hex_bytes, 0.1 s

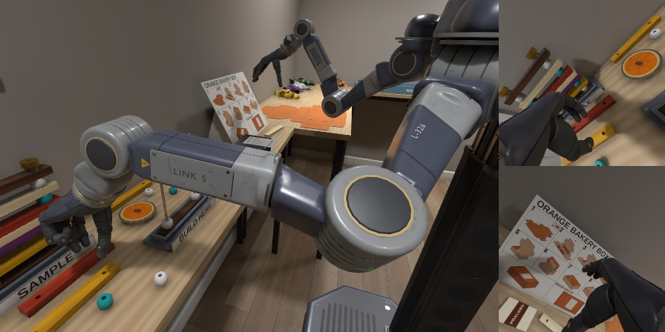R 80 159 1122, -8 99 7, -91 -10 41, 96, tips 15 -12 123, 21 106 124, 4 106 125, -13 107 122, -28 104 102. L -271 333 337, -5 99 -12, 92 0 -38, 35, tips 15 -22 124, 24 -72 125, 6 -72 125, -9 -40 66, -21 -39 59. Base. Camera 412, 1 44 90, 100 -2 0

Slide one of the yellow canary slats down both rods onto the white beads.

80080080080080080000080080080080080080080080080080080080080080080077281C85A800800800A18800800800800800800800800800800800800800800800800800800
